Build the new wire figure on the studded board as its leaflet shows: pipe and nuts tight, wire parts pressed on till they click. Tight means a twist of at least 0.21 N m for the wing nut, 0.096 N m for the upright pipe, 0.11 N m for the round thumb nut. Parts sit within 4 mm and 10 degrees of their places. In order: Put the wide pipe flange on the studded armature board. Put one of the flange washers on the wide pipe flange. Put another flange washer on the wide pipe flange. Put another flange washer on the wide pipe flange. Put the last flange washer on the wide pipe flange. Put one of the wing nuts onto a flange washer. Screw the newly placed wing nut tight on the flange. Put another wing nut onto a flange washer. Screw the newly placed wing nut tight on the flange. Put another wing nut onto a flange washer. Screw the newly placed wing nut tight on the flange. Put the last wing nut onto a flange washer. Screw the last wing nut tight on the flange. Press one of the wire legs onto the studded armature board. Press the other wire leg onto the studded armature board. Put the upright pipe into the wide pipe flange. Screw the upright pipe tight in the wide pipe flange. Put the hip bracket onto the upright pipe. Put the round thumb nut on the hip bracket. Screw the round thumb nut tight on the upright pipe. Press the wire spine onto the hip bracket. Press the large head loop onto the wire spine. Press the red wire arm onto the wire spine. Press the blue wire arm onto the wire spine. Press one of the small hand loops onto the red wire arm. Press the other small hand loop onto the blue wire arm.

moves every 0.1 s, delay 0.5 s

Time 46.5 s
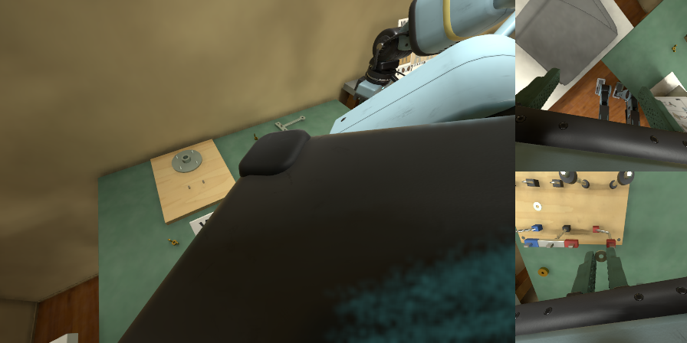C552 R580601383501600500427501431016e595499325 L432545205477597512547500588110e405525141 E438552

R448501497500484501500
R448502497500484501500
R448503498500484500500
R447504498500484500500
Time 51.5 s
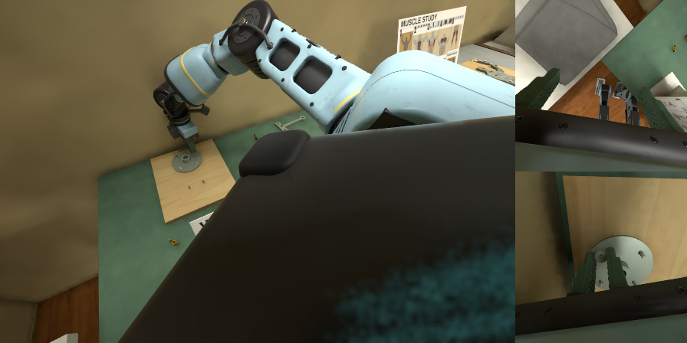C552 R438631376500600500567500426016e500537354 L432545205477597512547500588110e405525141 E438552

R503495503
R503498503
R502500502
R501500501
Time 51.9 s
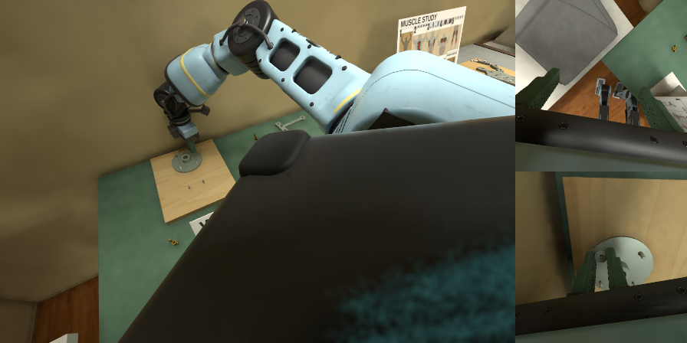C552 R438631376500600500567500426016e500537354 L432545205477597512547500588110e405525141 E438552

hold
hold
R499497500502482501500
R498495501504463502500
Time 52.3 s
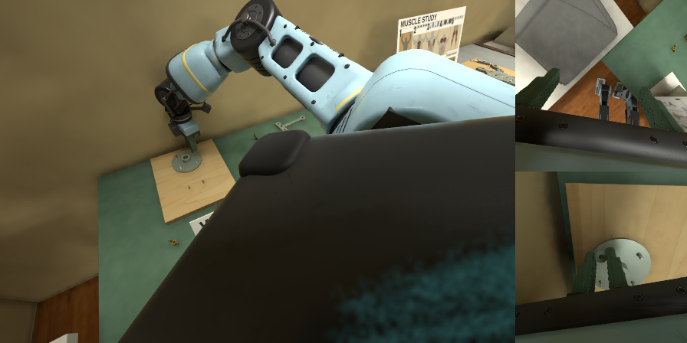C552 R439630377500600500567500426016e502536354 L432545205477597512547500588110e405525141 E438552

R497495501505458503500
R496497500505458502500
R495499500506457501500
R496502500507457501500
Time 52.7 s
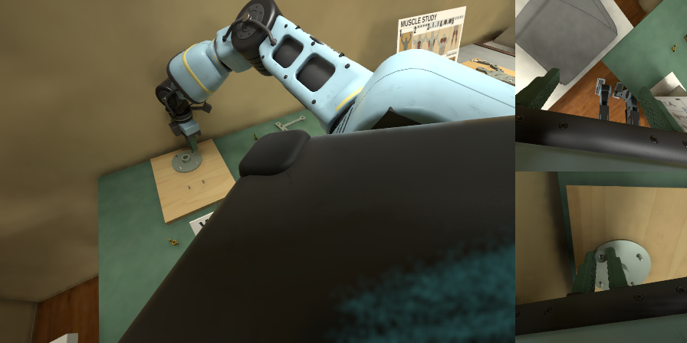C552 R439630378500600500570500428016e502536355 L432545205477597512547500588110e405525141 E438552

R497504501507458500500
R498505501507461499500e506506503
R499503500505476500500e505504503
R500501500502492500500
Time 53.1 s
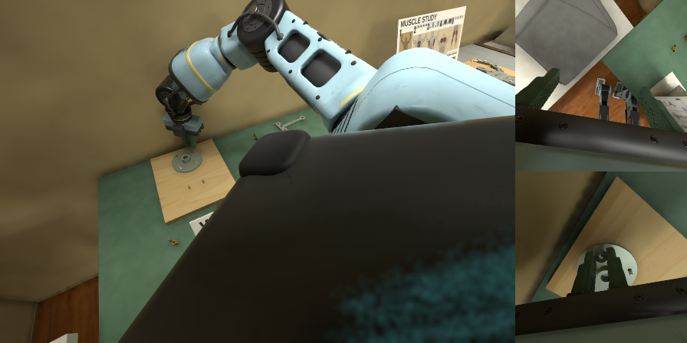C552 R437628378494600506599506485016e505534356 L432545205477597512547500588110e405525141 E438552

hold
hold
R500501500
R501502498
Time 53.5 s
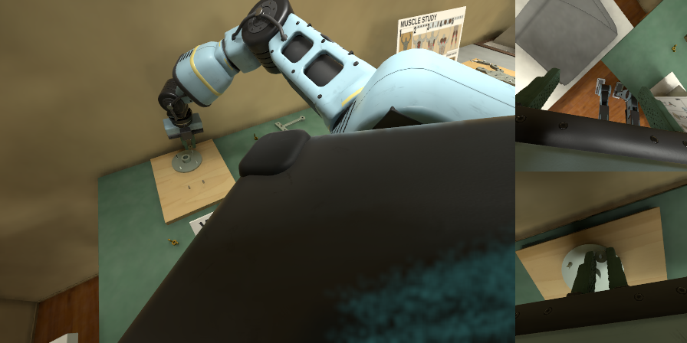C552 R436630378489599511590505544016e507535357 L432545205477597512547500588110e405525141 E438552

R502502496
R503502496
R502502496
R501502498
R500503499
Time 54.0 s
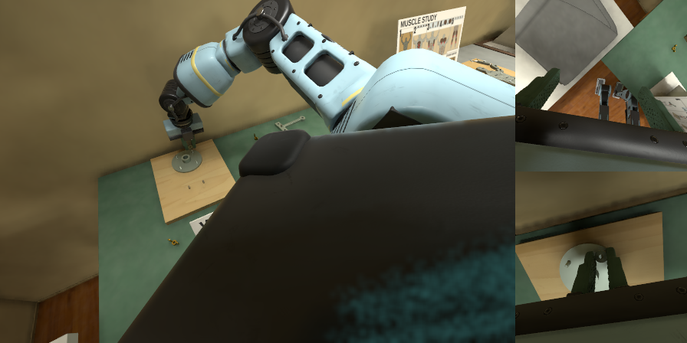C552 R436630378489599512589504546016e507536357 L432545205477597512547500588110e405525141 E438552

R500504500
R500504500
R500504500
R500505500
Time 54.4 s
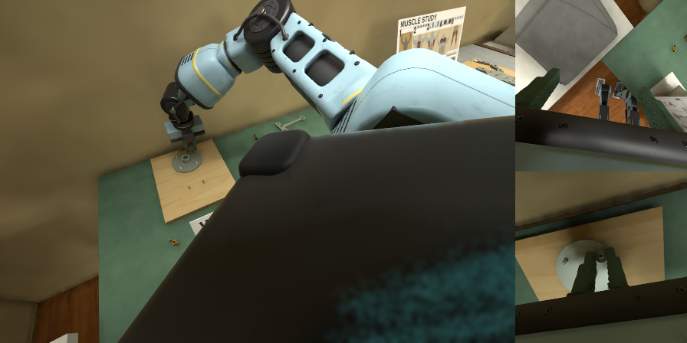C552 R437631376489599512589504546016e508535357 L432545205477597512547500588110e405525141 E438552

R500505500
R500505500
R500504500
R500500500
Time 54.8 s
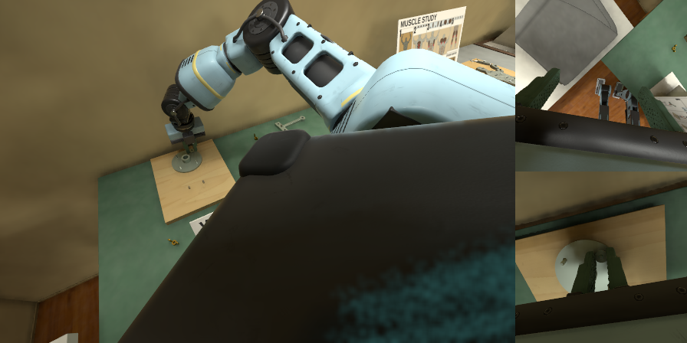C552 R437632376489599512589504546016e507536357 L432545205477597512547500588110e405525141 E438552

hold
hold
hold
hold
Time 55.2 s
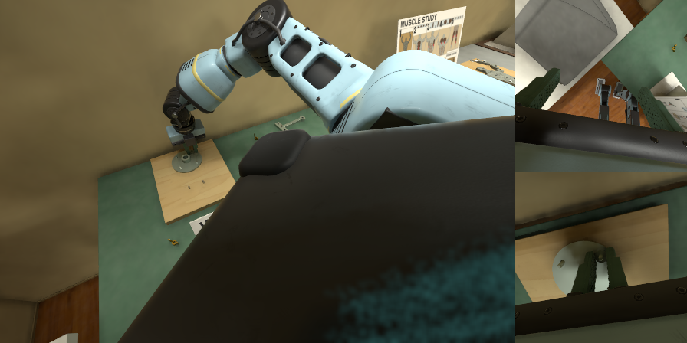C552 R437634376489599512589504546016e507537357 L432545205477597512547500588110e405525141 E438552

hold
R500500500500500500506
hold
hold
hold
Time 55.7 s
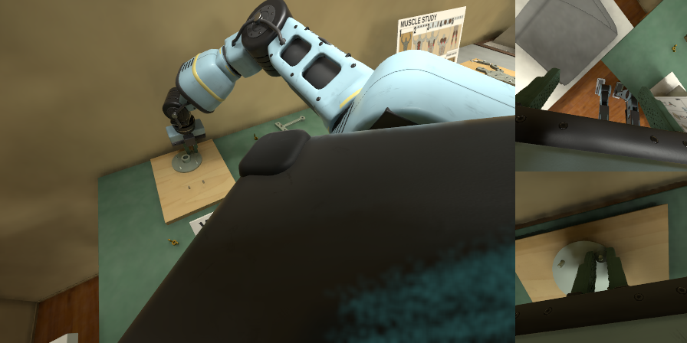C552 R437634376489599512589504546016e507537357 L432545205477597512547500588110e405525141 E438552

R500499500
R500492500
R500486501
R500490500
hold
R499500500
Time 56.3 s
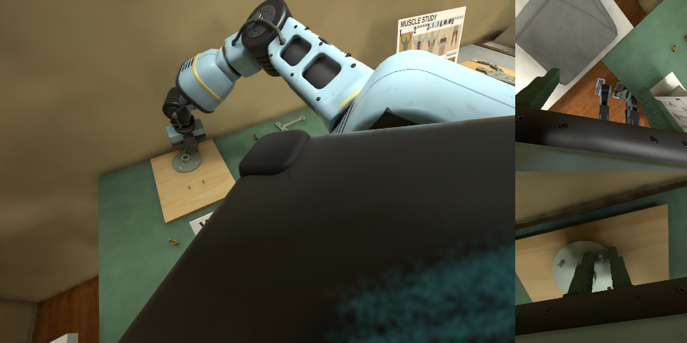C552 R437634376489599512589504546022e507537357 L432545205477597512547500588110e405525141 E438552

hold
R500500500
Re506507503
Re509513505
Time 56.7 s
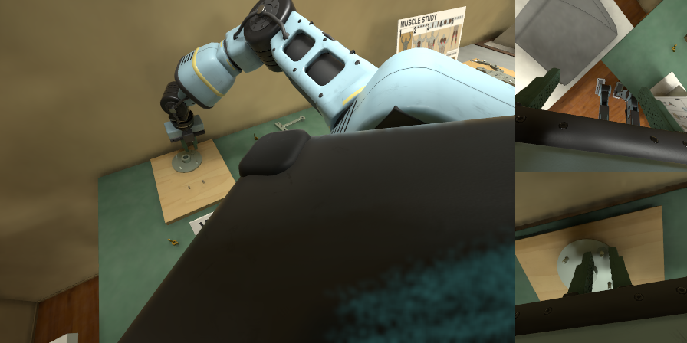C552 R437630376489599512589504546022e508535357 L432545205477597512547500588110e405525141 E438552

Re510515505
Re507514504
Re507513503
Re508514503
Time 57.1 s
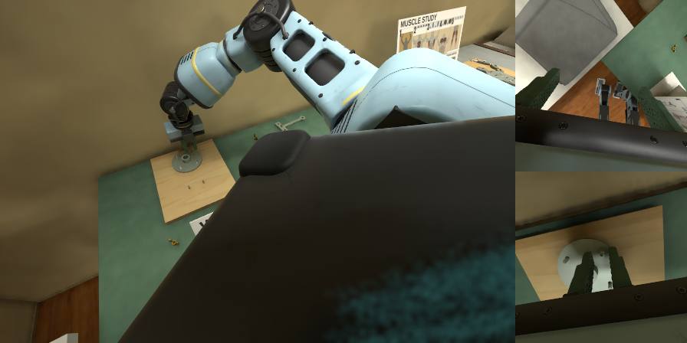C552 R437630376489599512589504546022e508535357 L432545205477597512547500588110e405525141 E438552

Re507512502
hold
hold
hold
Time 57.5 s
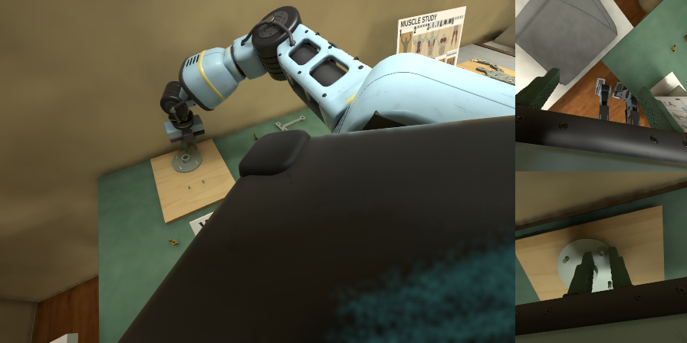C552 R437630376489599512589504546022e512542359 L432545205477597512547500588110e405525141 E438552

R500500500
hold
R500499500
R502491499499501500500
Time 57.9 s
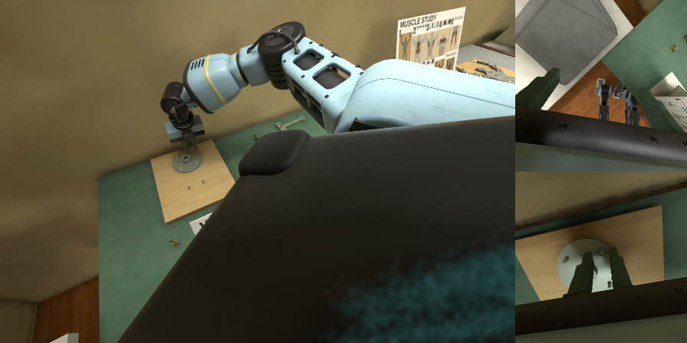C552 R437630376489599512589504546022e514546360 L432545205477597512547500588110e405525141 E438552

R505481497499503500500e506484502
R511470496499506501500e516477504
R519462495499510501500e526478506
R528460496498514501500e535483507
R535463496497517501500
R539468496497519501500
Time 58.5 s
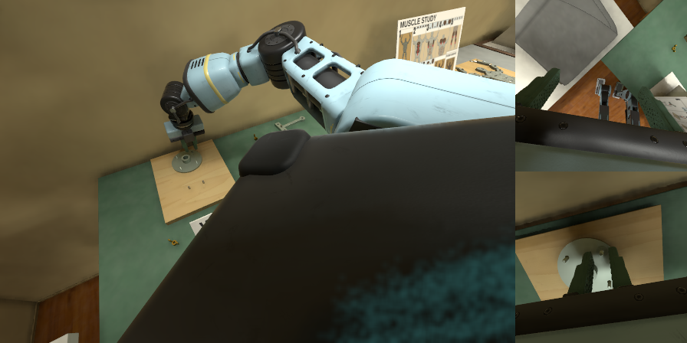C552 R438629376489599511589504546022e514545360 L432545205477597512547500588110e405525141 E438552

R543471496496520500500
R545474496496520500500
R547478497497519501500e551508497
R549481498497519501500e551516495
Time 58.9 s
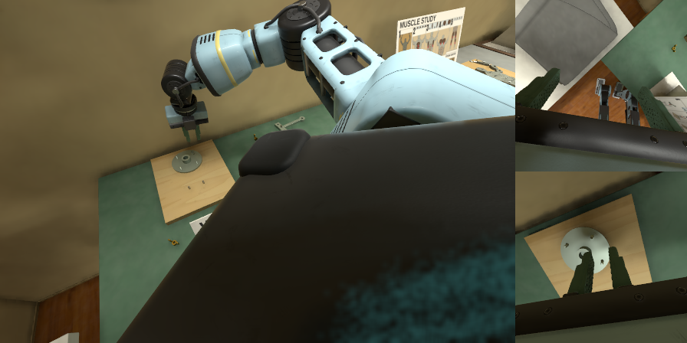C552 R445614374489599511595507532022e525536363 L432546205477597512547500588110e405525141 E438552

R551482497497520500500
R551484498497520500500
R551488498497520500500
R551489498497520500500
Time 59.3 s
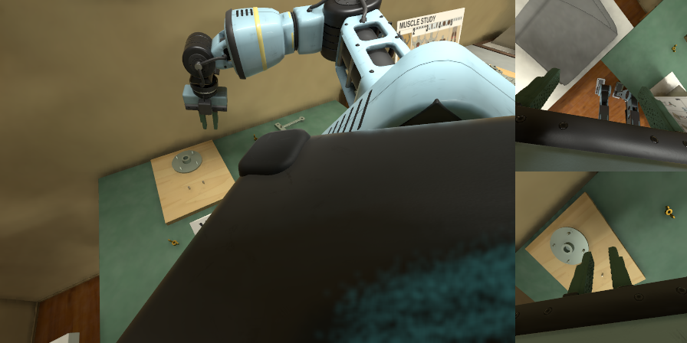C552 R464601373490599510600509503022e545533364 L432546205477597512547500588110e405525140 E438552

R552490498497520500500
R552491499497519500500
R552493499498519499500
R553495499498520499500e531522473
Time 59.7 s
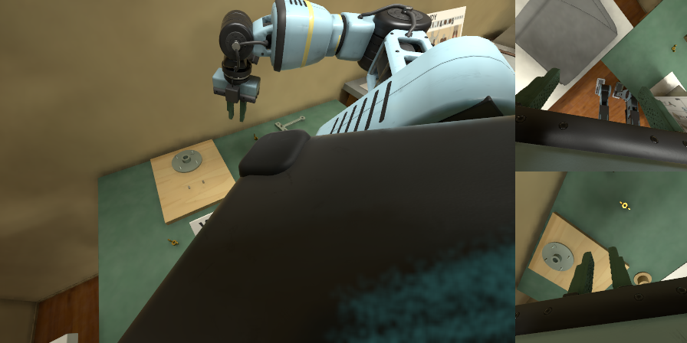C552 R486592371491599509596511473022e568540360 L432545205477597512547500588110e405525141 E438552

R553496499497520500503e533510470
R554497499497520500500e534503467
R554497499498520499500e535496464
R554498499498520499500e535488461
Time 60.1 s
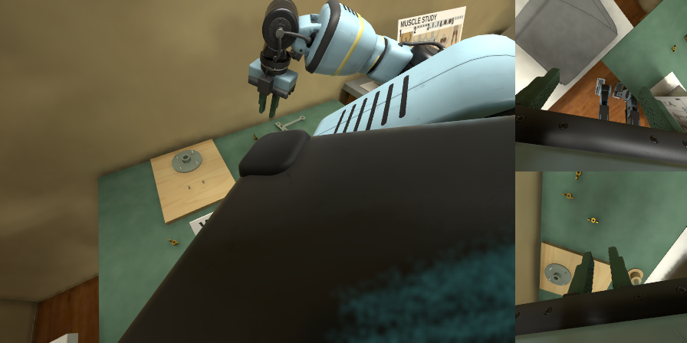C552 R508587370492599507583511446022e585554350 L432545205477597512547500588110e405525141 E438552

R553499499498519499500e531483461
R553501499498519499500e526490461
R553502500499520500500e520501462
R552504500499520500500e515504466
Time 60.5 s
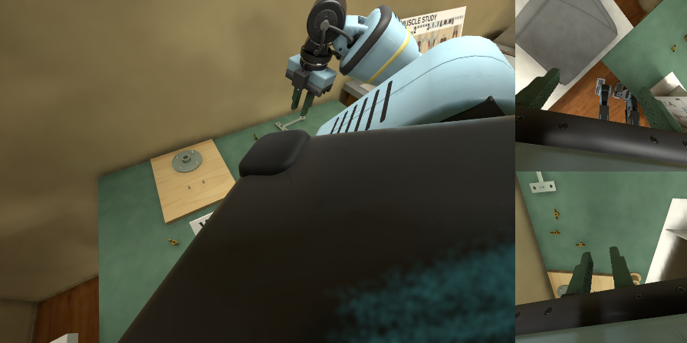C552 R531585370493600506563509423025e600560337 L432545205477597512547500588110e405525141 E438552

R551505499498519499500
R552507498498519499500
R552508499499520500500
R551510500499520500500
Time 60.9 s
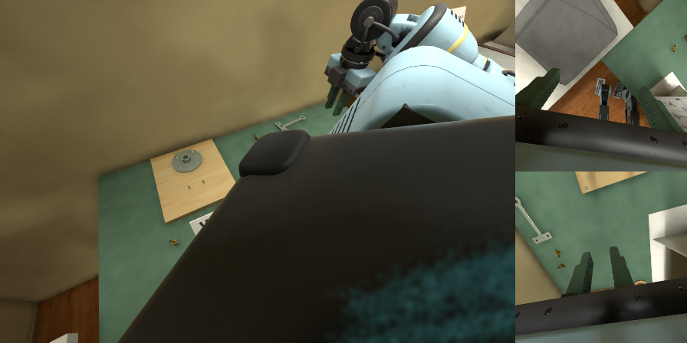C552 R555585369495600504538506408025e613555320 L432545205477597512547500588110e405525141 E438552

R550512499498519499500
R550514499498519499500
R550516499499520499500
R548519500499520499500
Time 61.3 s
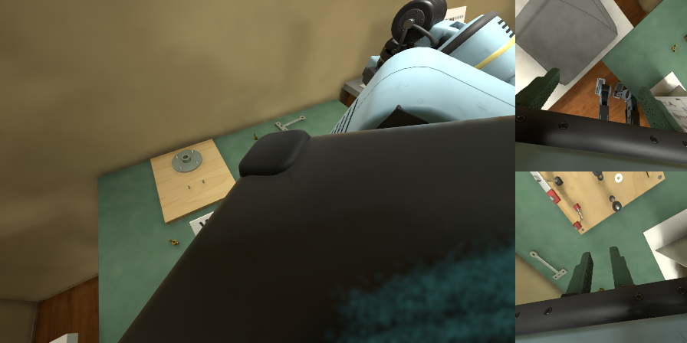C552 R578587369496600503509504400025e619557305 L432545205477597512547500588110e405525141 E438552

R547522500499519499500
R545525500500519499500e499509495
R542529499499519499500e498511497
R537535500499518499500e497513500
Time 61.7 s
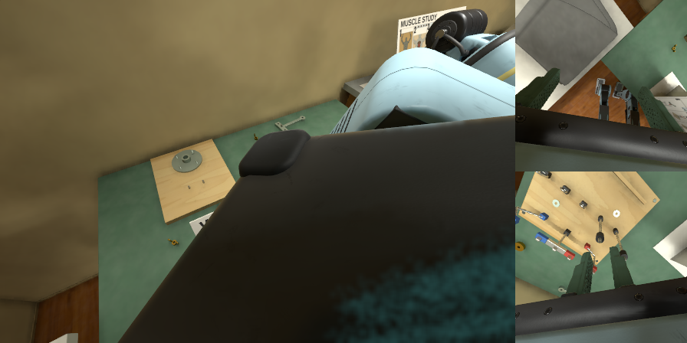C552 R600592368497600502478501402025e621558295 L432545205477597512547500588110e405525141 E438552

R531540500500517499500
R522544500500513499500
R514546500500510499500
R506539501500505499500
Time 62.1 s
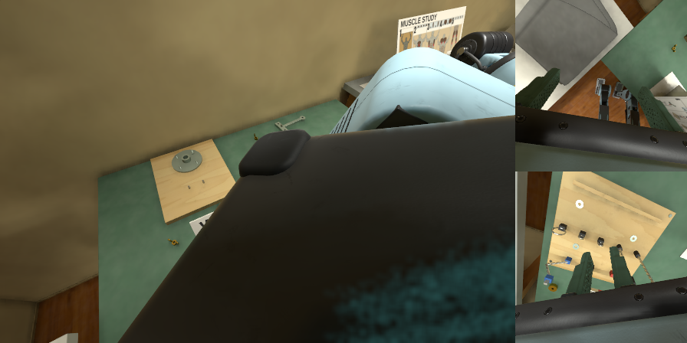C552 R621601368498600501450500413025e622561291 L432545205477597512547500588110e405525141 E438552

R501529501e494516502
R499518501e496510501
R499512500e498505500
hold
